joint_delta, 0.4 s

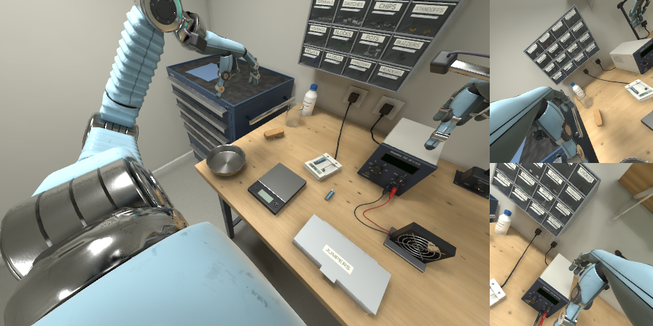R joints 84 40 -46 104 45 -99 66, 598 -16 274, 0 0 -100, 100 0 0, 108, tips 16 23 126, 25 155 127, 7 155 127, -11 156 122, -28 156 103. L joints 5 69 47 120 75 -94 15, 418 429 275, 0 0 -100, -100 0 0, 108, tips 16 -23 126, 26 -155 127, 6 -155 127, -10 -64 76, -21 -61 65. Torso joints 389. Camera 100 58 484, 45 49 -75, 73 -68 0

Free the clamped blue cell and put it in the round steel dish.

R500500500499500501500500 L516492473477536522432481t500486500i500515500m500514500r500501496l501500497
